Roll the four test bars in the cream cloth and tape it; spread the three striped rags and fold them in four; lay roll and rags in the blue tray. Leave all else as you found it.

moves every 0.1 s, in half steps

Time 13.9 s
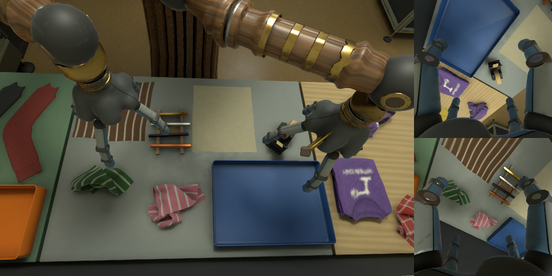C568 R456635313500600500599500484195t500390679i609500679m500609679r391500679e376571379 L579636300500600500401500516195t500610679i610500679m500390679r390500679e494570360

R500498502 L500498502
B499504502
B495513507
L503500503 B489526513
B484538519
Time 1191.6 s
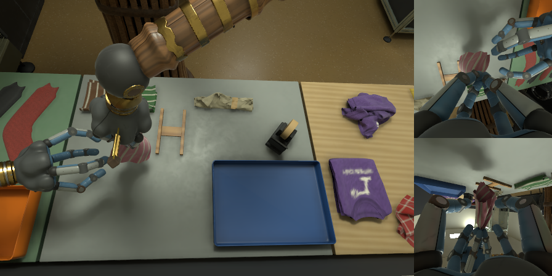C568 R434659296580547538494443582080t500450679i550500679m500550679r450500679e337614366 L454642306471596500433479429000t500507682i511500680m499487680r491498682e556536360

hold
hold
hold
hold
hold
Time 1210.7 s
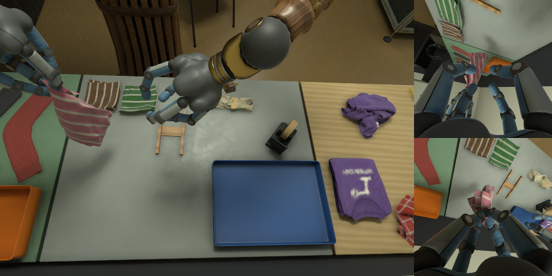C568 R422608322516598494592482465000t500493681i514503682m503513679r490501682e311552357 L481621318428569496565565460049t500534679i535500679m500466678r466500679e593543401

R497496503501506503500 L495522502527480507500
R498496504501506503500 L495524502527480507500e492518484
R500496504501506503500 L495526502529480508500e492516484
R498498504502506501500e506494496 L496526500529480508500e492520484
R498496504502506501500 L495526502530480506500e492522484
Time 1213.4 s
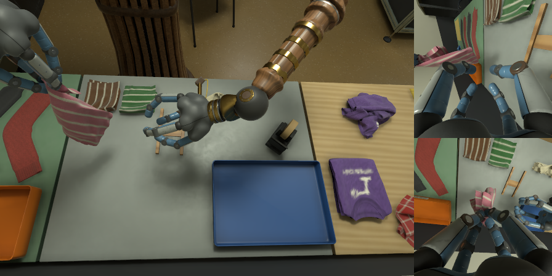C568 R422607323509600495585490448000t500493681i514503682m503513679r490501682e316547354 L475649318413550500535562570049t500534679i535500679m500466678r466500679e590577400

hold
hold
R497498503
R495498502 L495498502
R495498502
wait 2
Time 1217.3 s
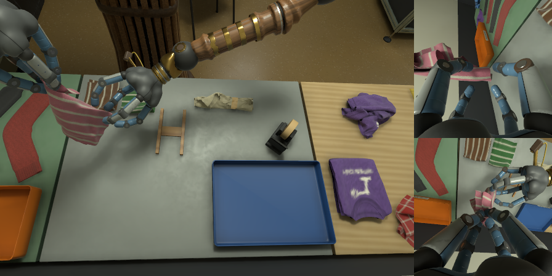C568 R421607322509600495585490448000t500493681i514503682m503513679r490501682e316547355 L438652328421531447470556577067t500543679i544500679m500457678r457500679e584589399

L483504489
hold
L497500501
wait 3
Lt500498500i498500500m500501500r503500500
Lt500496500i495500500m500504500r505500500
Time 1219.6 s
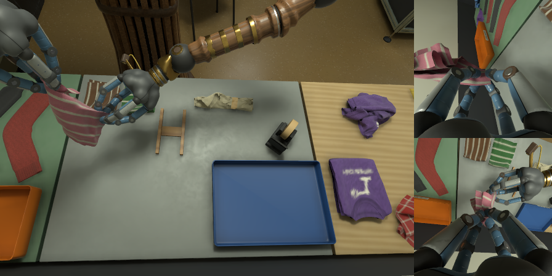C568 R421607323509600495585490448000t500493681i514503682m503513679r490501682e315547355 L437653327421531447470556577022t500520679i519500679m500478679r483500679e583590396

Lt500495500i494500500m500506500r506500500
Lt500496500i495500500m500505500r505500500
Lt500495500i495500500m500505500r506500500
Lt500495500i494500500m500506500r506500500
Lt500494500i494500500m500506500r507501499
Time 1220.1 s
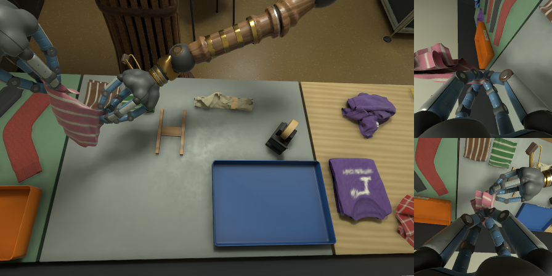C568 R421607323509600495585490448000t500493681i514503682m503513679r490501682e315547355 L437653327421531447470556577011t500514680i513500679m500484679r488499681e583590396

Lt500493499i494500499m500506499r510501499
Lt500492499i491500501m500508499r507501499
Lt500497498i491499500m501509499r505502497
Lt500493497i490499498m501506497r507502496
Lt500485492i479499489m501519489r523502490
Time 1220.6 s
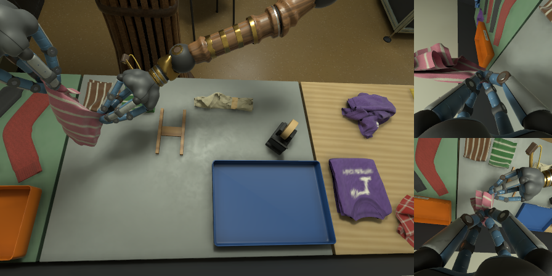C568 R421607323509600495585490448000t500493681i514503682m503513679r490501682e315547355 L437653327421531447470556577008t500513681i509501683m499485682r488498683e583590396

Lt500475486i465499478m501531478r537502480
Lt500469479i456499468m502540469r547503469
L497498501t500470480
Lm501539470
hold
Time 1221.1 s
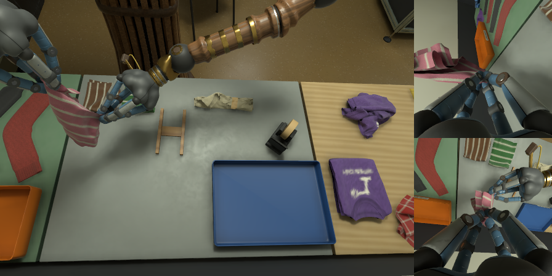C568 R421607323509600495585490448000t500493681i514503682m503513679r490501682e315547355 L437653327421531447470556577005t500511681i509501683m499486681r490497684e582590396

hold
hold
hold
hold
L497500501
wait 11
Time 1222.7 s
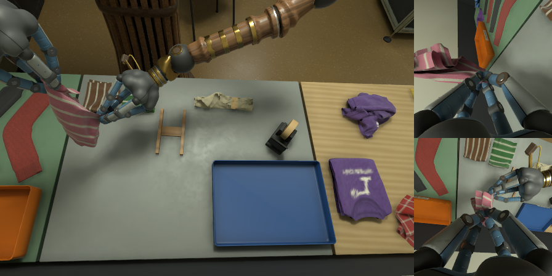C568 R421607323509600495585490448000t500493681i514503682m503513679r490501682e315547355 L437653327421531447470556577005t500511681i509501683m499486681r490497684e582590395

R498500504 L505496498500504496500
R498502506 L514494493499510493500
R496506505 L518492488500514489500
R497506507 L521490485501516487500
R497506507 L525486482500518485500
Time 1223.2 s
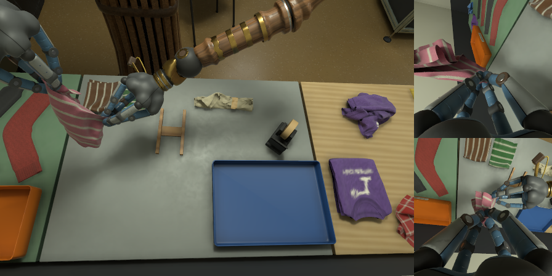C568 R421609323509600495585490448000t500493681i514503682m503513679r490501682e315548355 L441652324419538456483558580005t500511681i509501683m499486681r490497684e584579391

R497508507 L525488482500520485500
R495510507 L524488480501522483500
R494512508 L524486478501524483500
R496512509 L523486477501526481500
R496512509 L523488475500526480500
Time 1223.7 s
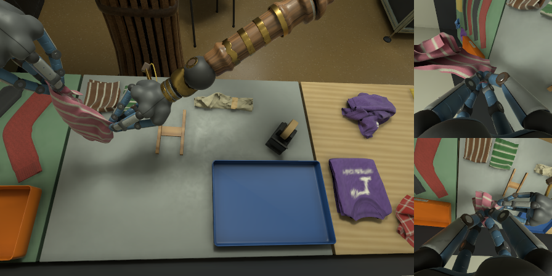C568 R420612325509600495585490448000t500493681i514503682m503513679r490501682e314550355 L448649319418550472508559581005t500511681i509501683m499486681r490497684e583562385

R496514509 L519488475500524480500
R496514509 L514488476501522481500
R495512507 L510490476501522483500
R495512507500502500500 L504490476501522483500
R497514507 L498492478496524483500
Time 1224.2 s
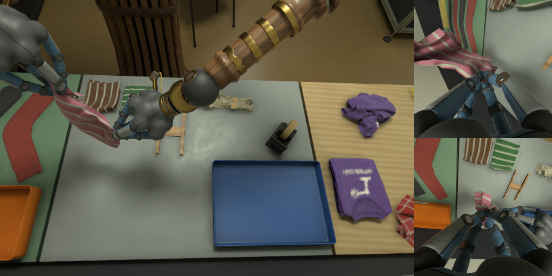C568 R420616326508600495584490447000t500493681i514503682m503513679r490501682e313552356 L452647311424564491537555575005t500511681i509501683m499486681r490497684e576550376

R497514507502502501500 L497494477494526482500
R497516507501504503500 L495494476494526482500
R497516507e505502498 L490494476492526484500
R496518509500504500500e500504500 L488494476492526484500
R496518509500504500500 L487494475492526484500
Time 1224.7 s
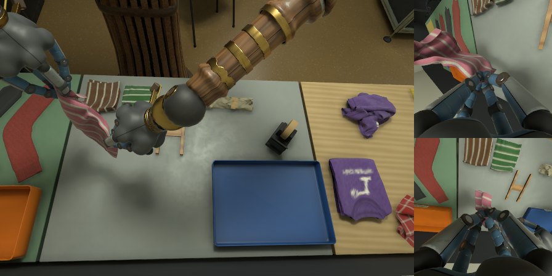C568 R419620327507600496583492445000t500493681i514503682m503513679r490501682e313554356 L451646305433574503560552561005t500511681i509500683m499486681r490497684e566545366

R496518509502504501500 L484494476494526482500
R496516505502504501500 L485492474494526482500
R497520507501504503500 L482496475494526484500
R497520507 L482496475492524484500e438486461
R497520507500502500500 L481494477492524484500r546503468e434482462
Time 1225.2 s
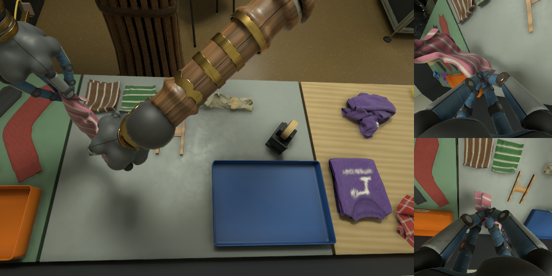C568 R418627329506600497581494442000t500493681i514503682m503513679r490501682e313556356 L447646297448584513581544539005t500511681i509500683m499486681r490497684e552542356

R497520507502504501500 L481494477494524484500
R497520507501504503500 L479498478494524484500
R498518504499504502500 L479496478492524484500
R497520503500504500500 L480496481492524484500
R496520505502504501500 L480496481493524486500e431494473
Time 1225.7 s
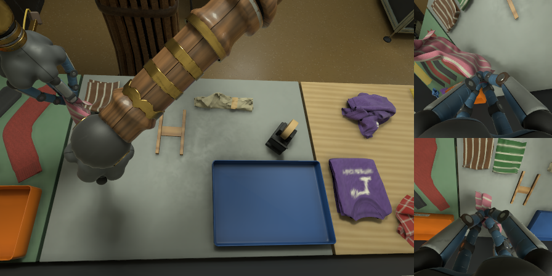C568 R417632330505600497579495439000t500493681i514503682m503513679r490501682e313560356 L442645292463591518592534518005t500511681i509500683m499487681r490497684e535539349

R497518503 L479498483492526488500e436498478
R496518500499504502500 L476500484489528489500
R496522500 L474504485489528491500
R496524500500504500500 L470504483489530491500
R494522500502506501500 L466504482486530492500
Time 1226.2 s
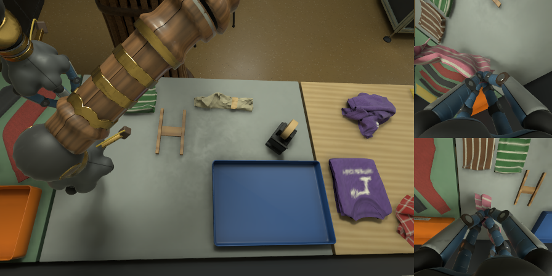C568 R416639329503600498577496436000t500493681i514503682m503513679r490501682e313563357 L435646286477596517596525487005t500511681i509500683m499487681r490497684e521539344

R492522499 L464506483486532492500
R494524500499504502500 L463508485487532490500e430512486
R494524500499506502500 L460508486487530490500e427510487
R492522499 L460508486486530492500e433514489
R492522499500504500500 L460510486488530493500e432518491
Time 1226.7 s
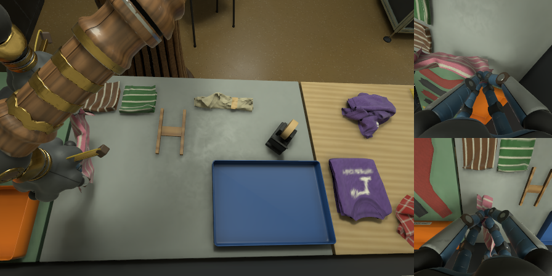C568 R413646328502600499574497433000t500493681i514503682m503513679r490501682e312567358 L425649280489599511589515457005t500511681i509500683m499487681r490497684e504541341

R494522498500504500500 L462510488488528493500e437514495
R495520496499504502500e503506499 L464508487488526493500
R494520498501504503500 L468510489490524494500
R496516498 L469508491490522494500
R496516500500502500500 L473508493490520494500
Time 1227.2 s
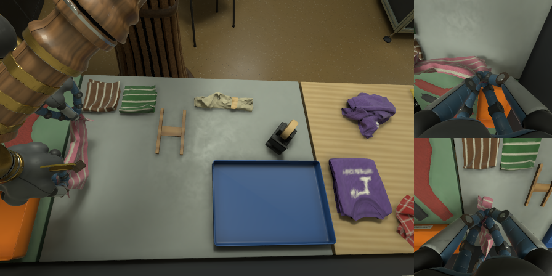C568 R411651327501600499572499431000t500493681i514503682m503513679r490501682e312569359 L415652276497600504577505437004t500511681i509500683m499487681r490497684e490543340

R496512498500502500500 L474504494492516494500
R498510499500502500500 L480504496494514498500
R500506500 L486504498494510498500
R500502500499502502500 L496502500496506498500
hold
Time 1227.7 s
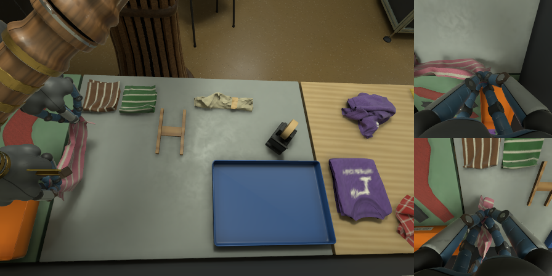C568 R410654326501600499571499430000t500493681i514503682m503513679r490501682e312571359 L411654275500600500571500429004t500511681i509500683m499487681r490497684e484545340

hold
hold
hold
hold
R506498502 L506498502
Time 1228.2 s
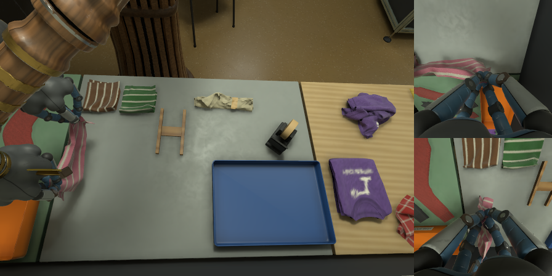C568 R410654326501600499571499430000t500493681i514503682m503513679r490501682e312571359 L411654275500600500571500429004t500511681i509500683m499487681r490497684e484545340

hold
hold
hold
hold
hold
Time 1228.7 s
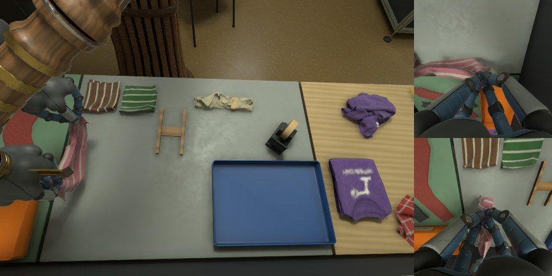C568 R411654326501600499571499430000t500493681i514503682m503513679r490501682e312571359 L411654275500600500571500429004t500511681i509500683m499487681r490497684e484545340

hold
hold
hold
hold
R503500503
R502504505496500500500 L501502503
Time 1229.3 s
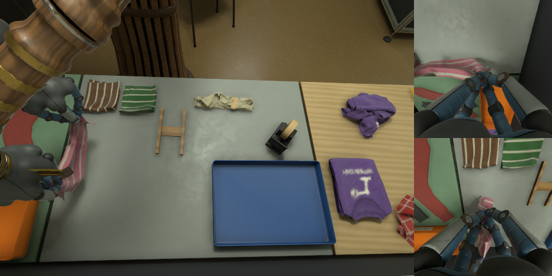C568 R411654327501600499571499430000t500493681i514503682m503513679r490501682e312571359 L411654275500600500571500429004t500511681i509500683m499487681r490497684e484545340

R500508506491500501500 L498508504
R496514509487500499500 L498512504
R497516512483500499500 L497514503
R496518514480500500500 L497518503e480522500
R496520514480500500500 L497520503e480522500
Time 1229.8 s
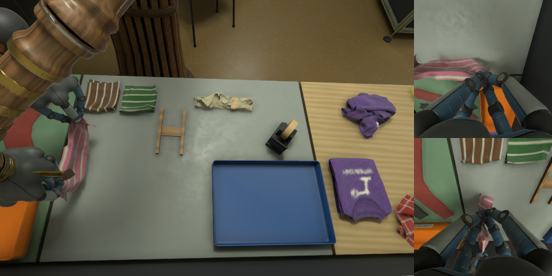C568 R410658328501599485571489431000t500493681i514503682m503513679r490501682e309573361 L410658275500600500571500429004t500511681i509500683m499487681r490497684e482548340

R497520512481500499500 L497518501e480520500
R497518512483500499500e492514510 L497516501e484522502
R498512510487500501500e496506505 L497510501
R499508508489500500500e498508506 L499508502
Re498506504 L501504503
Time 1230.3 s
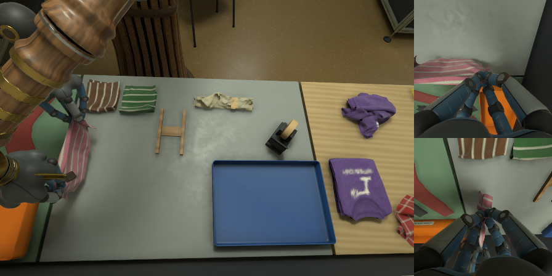C568 R409663330501596472571479433000t500494681i514503682m503513679r490501682e307576364 L409662275500600500571500429004t500511681i509500683m499487681r490497684e480551341

R501500503
hold
hold
hold
hold
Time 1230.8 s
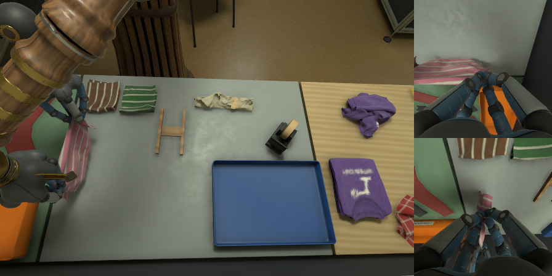C568 R409663330502596472571479433000t500494681i514503682m503513679r490501682e307576364 L409663275500600500571500429004t500511681i509500683m499487681r490497684e480551341

hold
hold
hold
hold
hold
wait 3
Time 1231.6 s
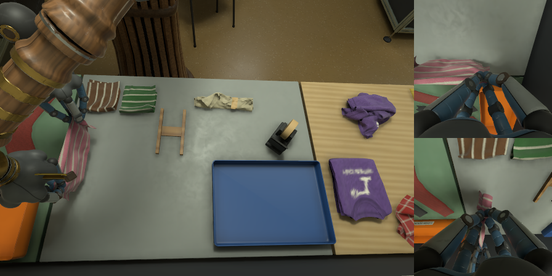C568 R409663330501596472571479433000t500494681i514503682m503513679r490501682e307576364 L409663275500600500571500429004t500511681i509500683m499487681r490497684e480551341

R499506508499500502500 L499500508497500501500
R495514513 L496502516497500503500
R493522517498500504500 L494502519497500503500
R492526518 L493504521497500503500
R492528518500500504500 L493506521494500504500
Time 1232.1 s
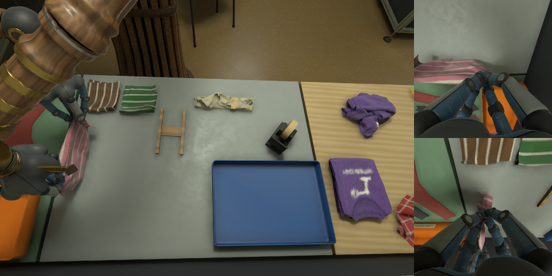C568 R407667333500596471572480433000t500493681i514503682m503513679r490501682e306579365 L407664278498600497571499429004t500511681i509500683m499487681r490497684e482550340

R493528517500502504500 L494506519494500504500
R497524512500502504500 L496506516496500505500
R499520508500500504500e511504494 L499506513496500505500
R503516503500500506500 L503506508497500507500
R506512500501500509500 L508504501498500510500
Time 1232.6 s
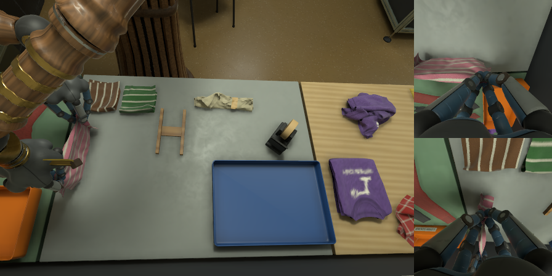C568 R405674335495596472572484432000t500494681i514503682m503513679r490501682e309581364 L406666281493599493571500430004t500511681i509500683m499487681r490497684e486548340

R512512498500500511500 L514506497498500510500
R518510494500500511500 L515506495498500510500
R518510492500500511500 L518506492498500510500e527512498
R521508491500500511500 L521504491498500510500e527510498
R519506491498500510500 L521504491498500510500
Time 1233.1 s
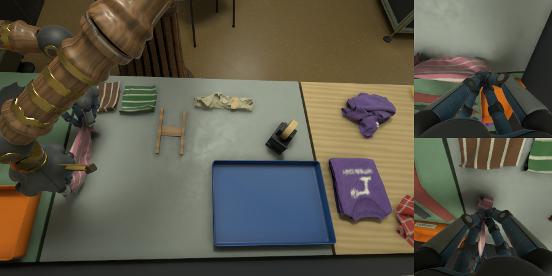C568 R409677332485595472573491432000t500494681i514503682m503513679r490501682e319583358 L410668278484598491571505430004t500511681i509501683m499487681r490497684e494549340

R519506491499500508500 L518504492501500509500
R517506490499500508500 L516504492501500509500
R517506490500500506500 L517504490499500508500
R516504487500500506500 L518504488499500508500
R517504485500500506500 L517504485500500506500
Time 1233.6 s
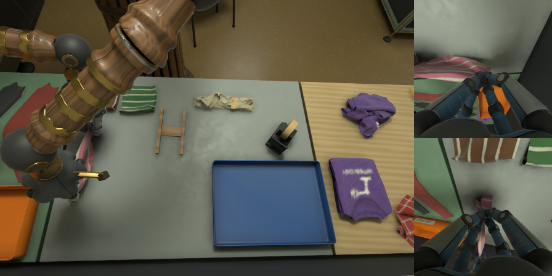C568 R413679329479594472574496432000t500494681i514503682m503513679r490501682e328584354 L414670275477597491571510430004t500511681i509501683m499487681r490497684e502553340

R520504484500500506500 L517506485500500506500m501539471
R518504484500500506500 L518506484500500506500
R516504483500500506500e537496485 L518504484500500506500
R515504485500500506500 L515502485500500506500
R514502486498500506500 L515502485500500506500
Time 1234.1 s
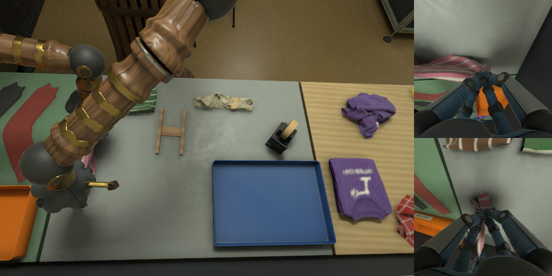C568 R417681324474592472574500432000t500494681i514503682m503513679r490501682e337583350 L417671270472596491570514430004t500511681i509501683m499487681r490497684e506558341

R512502488498500504500 L514504488500500506500
R508500490498500504500 L510502491
R507500494 L507500494499500502500e492512499
hold
R500498500500500500500
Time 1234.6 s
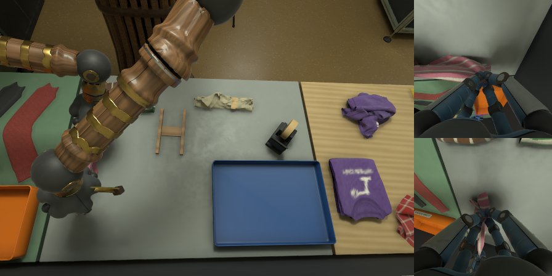C568 R419681321472592471574502432000t500494681i514503682m503513679r490501682e341584349 L420672268469595492569516430004t500511681i509501683m499487681r490497684e508561341

L499496502
hold
hold
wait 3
L499498502
hold
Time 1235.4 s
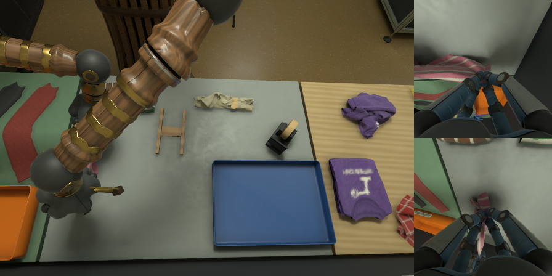C568 R419681321472592472574502432000t500494681i514503682m503513679r490501682e341584349 L419672267469595491569516430004t500511681i509501683m499487681r490497684e508561341

L498496504
hold
hold
hold
R506500500501500503500 L506502500499500502500
R513500501 L513504501501500503500
